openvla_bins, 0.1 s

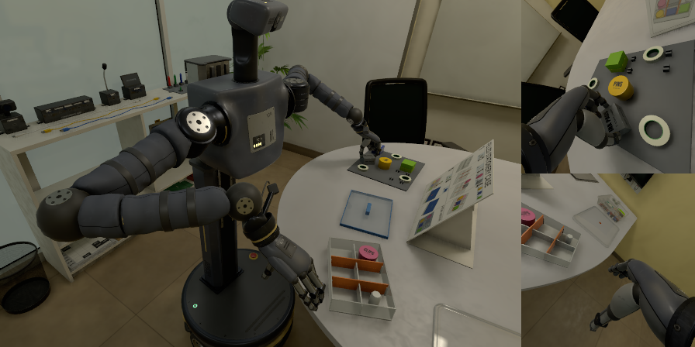R 64 237 633, -2 86 52, 90 24 -36, 96, tips 15 -12 123, 21 106 124, 4 106 125, -13 107 122, -28 104 102. L 521 -87 1432, -2 85 53, -99 4 -10, 35, tips 15 -11 124, 15 -79 126, 6 -43 72, -10 -40 64, -21 -39 57. Base. Camera 705, 2 -85 -52

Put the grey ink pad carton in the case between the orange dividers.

128 128 128 128 128 128 255 128 128 128 128 128 128 128 128 128 128 128 128 128 128 128 128 122 124 128 128 128 53 128 127 128 128 129 128 128 128 127 128 128 127 128 128 128 128 128 128
